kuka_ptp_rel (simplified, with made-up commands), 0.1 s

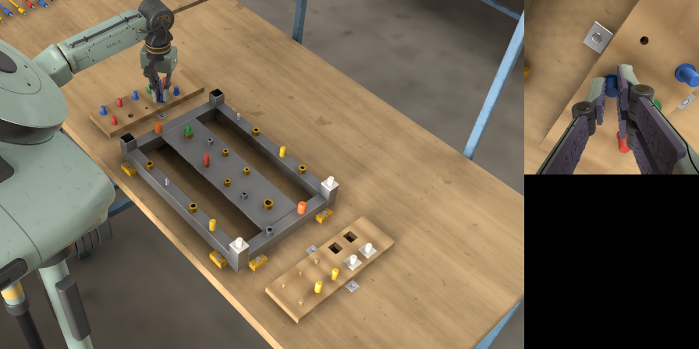R joints -76 100 81 87 -99 -100 -42, 698 289 41, 0 0 -100, -49 87 0, 10. Torso joints 587. Base. Camera -139 -736 1146, 54 42 -73, 67 -74 6

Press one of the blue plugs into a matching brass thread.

PTP_REL {A1 0.09, A2 0.82, A3 -1.05, A4 -0.41, A5 -0.73, A6 -1.13, A7 -0.03}
GRIP(0.0)
